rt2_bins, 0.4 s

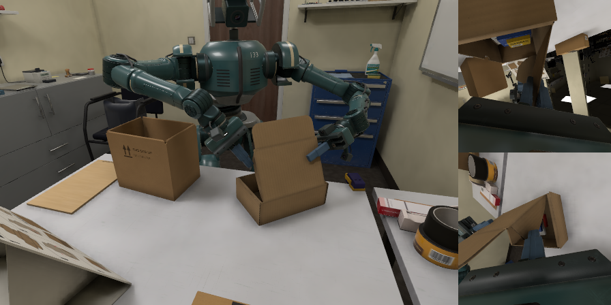R 535 -64 152, 18 59 -78, 18 -80 -57, 0. L 541 113 153, 35 -88 -32, 88 19 44, 9. Base. Camera 1132 -217 478, -89 15 -43, 18 98 -2

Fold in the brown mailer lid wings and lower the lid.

0 115 127 107 126 111 118 255 112 124 116 142 70 126 254 128 128 128
